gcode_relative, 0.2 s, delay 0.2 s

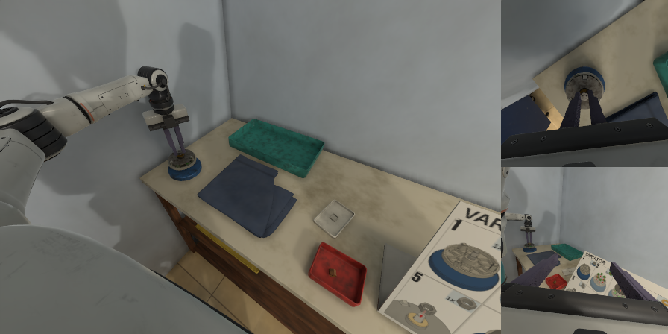R 207 -380 349, 84 53 -13, 53 -85 2, 128. L 502 519 104, 0 0 -100, 84 -54 0, 18. Base. Head 26 44. Camera 144 36 528, 65 31 -69, 44 -90 0

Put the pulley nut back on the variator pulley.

T2 G91 G1 X0.4 Y-0.2 Z-0.1 A0.1 B0.0 C-23.5 S7.2
